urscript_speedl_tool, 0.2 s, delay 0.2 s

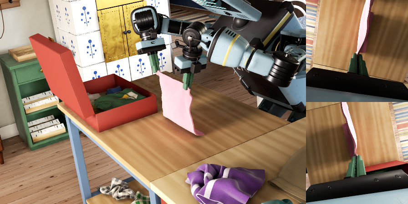R -51 559 1715, 12 93 -35, -86 -8 -50, 2. L 60 574 1528, -20 96 19, 86 8 50, 3. Base. Camera 791, -4 38 93, 99 11 0

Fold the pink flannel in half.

speedl(in_tool([-0.019, 0.056, 0.046, 0.00, 0.00, 0.00]), a=5) # right
rq_move(254) # right
speedl(in_tool([-0.013, -0.055, 0.044, 0.00, 0.00, 0.00]), a=5) # left
rq_move(252) # left
set_base([0.000, 0.000, 0.00])
